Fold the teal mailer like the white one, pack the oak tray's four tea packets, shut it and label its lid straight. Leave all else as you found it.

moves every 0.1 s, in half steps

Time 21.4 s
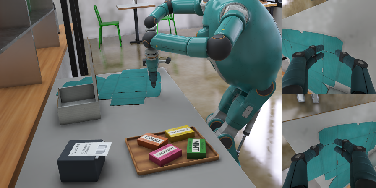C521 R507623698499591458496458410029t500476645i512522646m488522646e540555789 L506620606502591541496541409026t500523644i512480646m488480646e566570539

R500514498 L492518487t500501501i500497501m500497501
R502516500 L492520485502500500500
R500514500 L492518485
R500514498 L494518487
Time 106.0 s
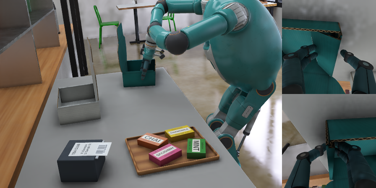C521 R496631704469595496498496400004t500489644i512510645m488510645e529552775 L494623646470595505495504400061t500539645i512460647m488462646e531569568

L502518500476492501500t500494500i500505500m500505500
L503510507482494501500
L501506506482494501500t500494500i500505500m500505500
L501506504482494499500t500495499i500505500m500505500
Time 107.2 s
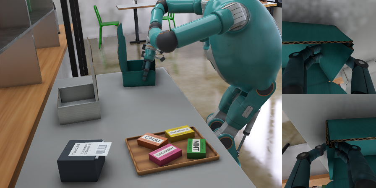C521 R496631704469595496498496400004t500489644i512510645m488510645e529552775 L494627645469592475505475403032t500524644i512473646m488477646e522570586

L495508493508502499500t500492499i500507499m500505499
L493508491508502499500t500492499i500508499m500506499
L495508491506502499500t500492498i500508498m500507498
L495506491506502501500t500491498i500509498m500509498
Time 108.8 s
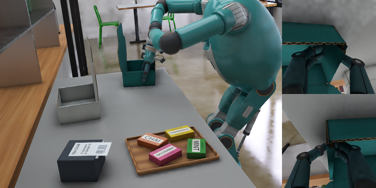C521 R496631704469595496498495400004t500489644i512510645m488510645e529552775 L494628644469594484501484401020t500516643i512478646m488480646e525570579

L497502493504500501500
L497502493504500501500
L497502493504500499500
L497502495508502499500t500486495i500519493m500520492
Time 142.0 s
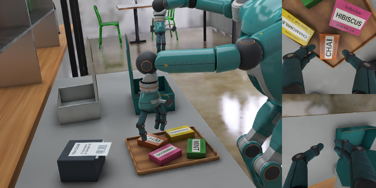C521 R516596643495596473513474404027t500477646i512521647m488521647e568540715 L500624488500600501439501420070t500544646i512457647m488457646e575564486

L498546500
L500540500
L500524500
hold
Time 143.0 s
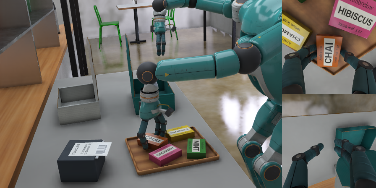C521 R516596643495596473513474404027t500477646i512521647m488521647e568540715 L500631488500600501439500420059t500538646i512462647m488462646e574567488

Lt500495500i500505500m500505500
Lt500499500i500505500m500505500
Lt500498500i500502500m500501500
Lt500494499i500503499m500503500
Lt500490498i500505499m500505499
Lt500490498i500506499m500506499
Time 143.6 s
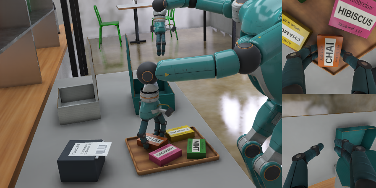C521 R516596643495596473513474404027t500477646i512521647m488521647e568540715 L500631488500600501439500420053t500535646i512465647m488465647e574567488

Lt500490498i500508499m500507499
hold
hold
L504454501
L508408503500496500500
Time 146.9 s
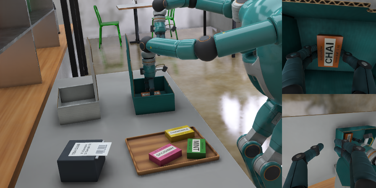C521 R516595643495596473513474404027t500477646i512521647m488521647e568540715 L502632596500600500510500401053t500535645i512466647m488465646e556571545

Lt500502500i500498500m500498500
Lt500503500i500496500m500496500
Lt500504500i500496500m500495500
Li500496500m500497500
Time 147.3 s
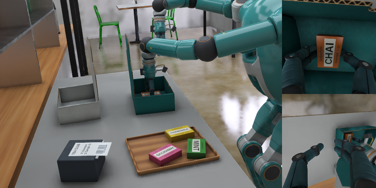C521 R516596643495596473513474404027t500477646i512521647m488521647e568540715 L502632596500600500510500401059t500539645i512462647m488462647e556571544

hold
hold
Lt500501500
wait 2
L500456500
L500414500
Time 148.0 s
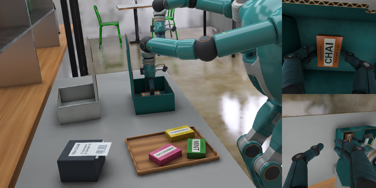C521 R516596643495596473513474404027t500477646i512521647m488521647e568540715 L502629596500600500510500401064t500541645i512460647m488461647e556570544

L501398494
L504414484500498498500
L509436463
L514462441500496498500t500503500i500497500m500497500
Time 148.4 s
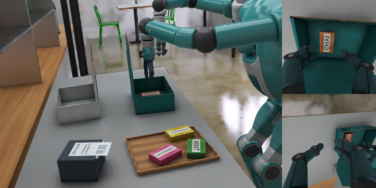C521 R516596643495596473513474404027t500477646i512521647m488521647e568540715 L503611592500600500511500401064t500541645i512460647m488461647e554562538

L518484418500492500500e506500412
L522500404500492500500m500497500e514506401
L523506398500494500500
L523506398500494498500
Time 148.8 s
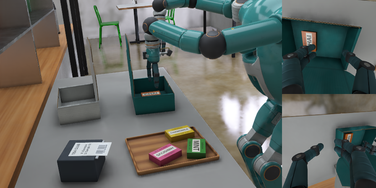C521 R516596643495596473513474404027t500477646i512521647m488521647e568540716 L507609573499600500516500401069t500544645i512457647m488458647e558563518

L523506398500492498500
L523506398500492500500
L524506400500494500500
L524506398498494498500
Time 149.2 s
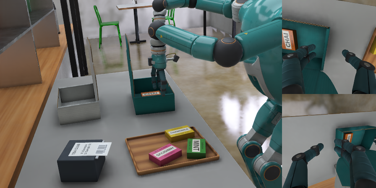C521 R516596643495596473513474404027t500477646i512521647m488521647e568540716 L512610551499600501521501402069t500544645i512457647m488457647e566565499

L523506396498492498500
L522506400500492500500e550490432
L523506398500494500500
L523506398500494500500
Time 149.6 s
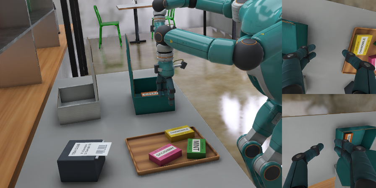C521 R516595643495596473513474404027t500477646i512521647m488521647e568540716 L517611529500600500526500404069t500544645i512457647m488457647e577564484

L523506396498492500500
L523506398498492500500
L524506398500494500500
L522506404500494500500
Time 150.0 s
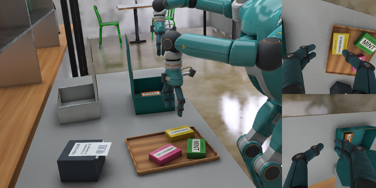C521 R516596643495596473513474404027t500477646i512521647m488521647e568540716 L522613507500600500532500405069t500544645i512457647m488457647e589561473

L512502441
L505502480
L500500500
hold
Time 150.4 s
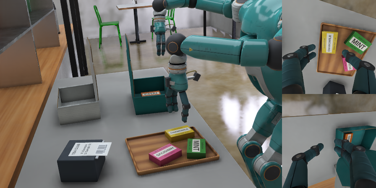C521 R516596643495596473513474404027t500477646i512521647m488521647e568540715 L524613499500600500533500406069t500544645i512457647m488457647e593560470

L500504500
L503530494
L503558490
L503564492
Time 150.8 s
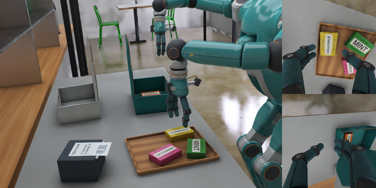C521 R516596643495596473513474404027t500477646i512521647m488521647e568540715 L524620498500600500533500406069t500544645i512457647m488457647e594563470

L501556494
L500546498e500514502
L502540498e500510502
L500522500
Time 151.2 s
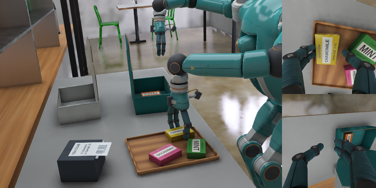C521 R516595643495596473513474404027t500477646i512521647m488521647e568540715 L524630497500600500533500406069t500544645i512457646m488457646e595567470

hold
Lt500495500i500505500m500505500
Lm500505500
Lt500495500i500505500m500505500
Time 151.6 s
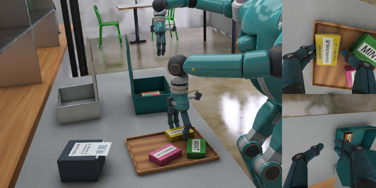C521 R516596643495596473513474404027t500477646i512521647m488521647e568540715 L524630498499600501533502406064t500540645i512459646m488459646e595567470

Lt500495500i500505500m500505500
Lt500495500m500505500
Lt500495500i500505501m500505500
L503508496t500495500m500505500
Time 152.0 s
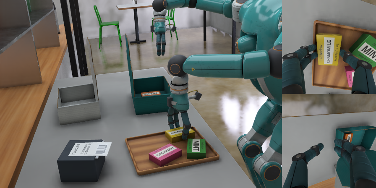C521 R516596643495596473513474404027t500477646i512521647m488521647e568540715 L524630498499600502533502406057t500535645i512459646m488463646e595567470

Lt500501500m500500501
Lt500501500
Lt500497500i500502501m500502500
Lt500493499i500505500m500505499
Lt500490498i500507500m500508499
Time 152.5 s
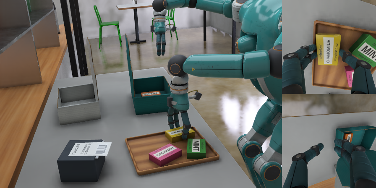C521 R516596643495596473513474404027t500477646i512521647m488521647e568540715 L524630498499600502533502406055t500533645i512460646m488463647e595567470

Li500508500
Lm500509499
Li500508500m500510499
Lt500493499
hold
L505484495
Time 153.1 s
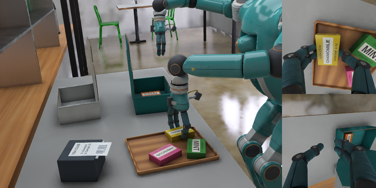C521 R516596643495596473513474404027t500477646i512521647m488521647e568540715 L524630498499600501533502406053t500532645i512461646m488463647e595567470

L507440497
L508400503498502500500
L519390509498506500500
L517412523500508500500
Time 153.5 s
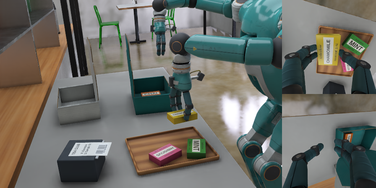C521 R516595643495596473513474404027t500477646i512521647m488521647e568540715 L527611499499600500531500405052t500533645i512463646m488464647e596559469

L504438545500508498500
L486466573500508498500
L472486595500508500500
L467498602500506500500e434514549
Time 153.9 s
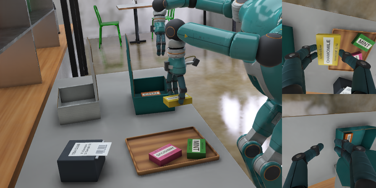C521 R516596643495596473513474404027t500477646i512521647m488521647e568540715 L524604515499600500525500403052t500533645i512463646m488464647e588559474

L465500606500506498500e431510559
L465500606500508498500e432508565
L465502606502508500500
L467502606502508500500
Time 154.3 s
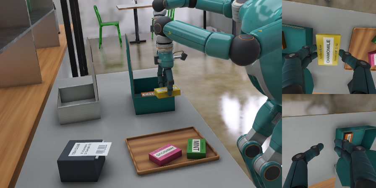C521 R516596643495596473513474404027t500477646i512521647m488521647e568540715 L516604538500600500520500402052t500533645i512463646m488464647e573561488

L465500606500506500500
L465500604500506502500
L465502604500508502500
L467504602502508500500
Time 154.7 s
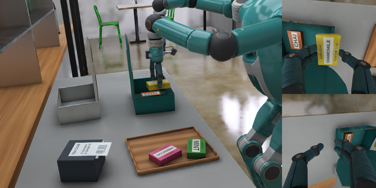C521 R516596643495596473513474404027t500477646i512521647m488521647e568540715 L509604561500600500514500401052t500533645i512463646m488464647e562561506

L468508596502508500500
L475528579500506502500
L485556552
L492584525
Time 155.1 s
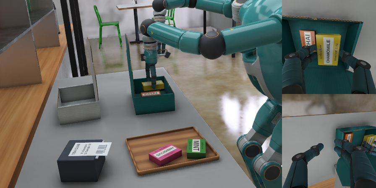C521 R516596643495596473513474404027t500477646i512521647m488521647e568540715 L504613576500600500511500401052t500533645i512463646m488464647e557563522

L497600508e505544507
L500594500
L500574498
L500546498t500496499i500503499m500504499
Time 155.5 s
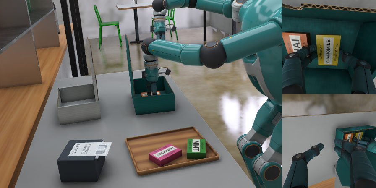C521 R516595643495596473513474404027t500477646i512521647m488521647e568540715 L504631576500600500511500401052t500533645i512463646m488464647e558572524

L500520500t500499500i500501500m500501500
Lt500501500i500498500m500498500
L500510500t500502500i500497500m500497500
Lt500504500i500496500m500496500
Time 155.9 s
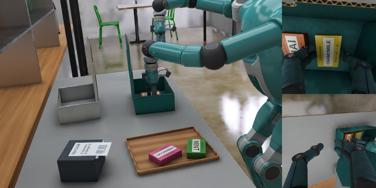C521 R516596643495596473513474404027t500477646i512521647m488521647e568540715 L504632576499600500511500401057t500535645i512461646m488462647e558573524

Lt500508500i500494500m500494500
Li500493501m500494500
Lt500504500i500494501m500496500
Li500495500m500499500
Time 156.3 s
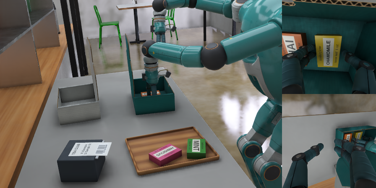C521 R516596643495596473513474404027t500477646i512521647m488521647e568540715 L504632576500600501511501401069t500542645i512455647m488456647e558574524

Lm500502500
Li500498500
Lm500502500
Li500502500
Li500505500
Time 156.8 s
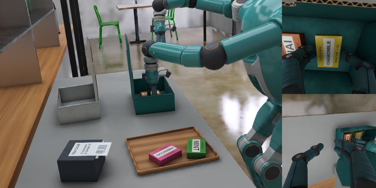C521 R516596643495596473513474404027t500477646i512521647m488521647e568540715 L504632576500600500511500401069t500542645i512454647m488458647e558573524

Li500506500
L500474500
L500428500
L499402494
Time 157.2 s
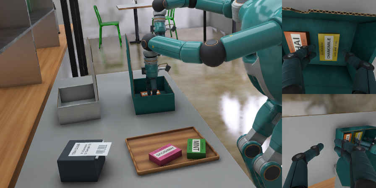C521 R516595643495596473513474404027t500477646i512521647m488521647e568540715 L504622576499600500511500401066t500542645i512458647m488458647e558570523

L500402484
L503426464500498498500
L503454436500490498500
L504480412500486500500t500502500i500499500m500499500e520488432
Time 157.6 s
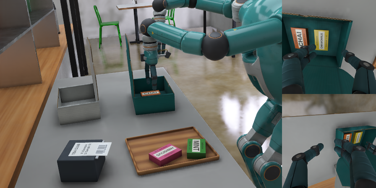C521 R516596643495596473513474404027t500477646i512521647m488521647e568540715 L504609566500600500516500401066t500542645i512459647m488458647e558563517

L505496396500484500500e527494423
L506506388500482498500e533500424
L506508388500482498500i500499500m500499500
L504506387500484500500
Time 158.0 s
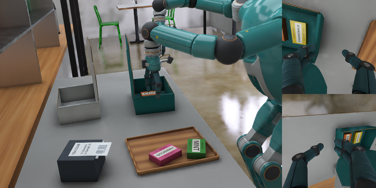C521 R516596643495596473513474404027t500477646i512521647m488521647e568540716 L505609542500600501528500404069t500544645i512458647m488458647e565562500

L504506385498484500500
L506506386498484500500
L506506388500482500500
L506506388500482500500
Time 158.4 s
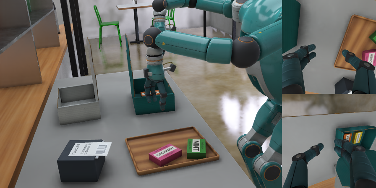C521 R516596643495596473513474404027t500477646i512521647m488521647e568540716 L507611517500600501540501408069t500544645i512458647m488457647e573562488

L504506387500484500500
L504506385498484500500
L506506388498484500500e529486470
L506506388500484502500
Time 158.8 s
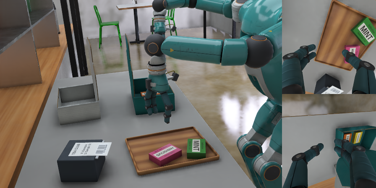C521 R516596643495596473513474404027t500477646i512521647m488521647e568540715 L508612493500600500551500414069t500544645i512458647m488457647e580561480

L506506388500484500500
L506504388498484500500
L506506388498482500500
L506506414498486500500
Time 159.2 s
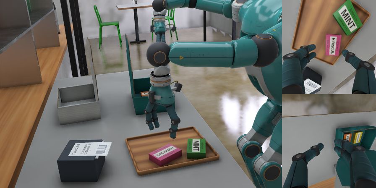C521 R516595643495596473513474404027t500477646i512521647m488521647e568540716 L509613469500600500562500421069t500544645i512458647m488457647e583559478

L504502460
hold
hold
hold
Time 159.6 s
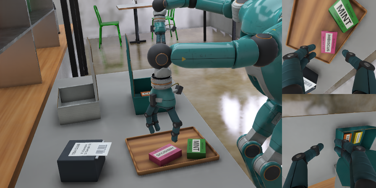C521 R516596643495596473513474404027t500477646i512521647m488521647e568540716 L509613466500600500562500422069t500544645i512458647m488457647e583559478

hold
L498532502
L499560504
L501566504500502500500
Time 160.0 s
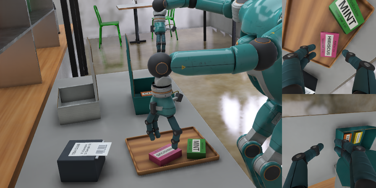C521 R516596643495596473513474404027t500477646i512521647m488521647e568540715 L509622467500600500562500422069t500544645i512458647m488457647e583562478

L500554502
L500546502
L500540502
L500522500
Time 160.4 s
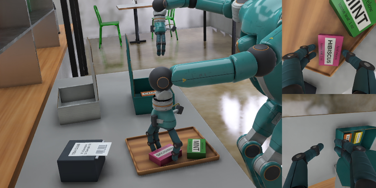C521 R516596643495596473513474404027t500477646i512521647m488521647e568540715 L509631467500600500562500421069t500544645i512458647m488457647e583567479

hold
hold
Lt500496500i500504500m500504500
Lt500495500i500505500m500505500
Lt500495500i500505500m500505500
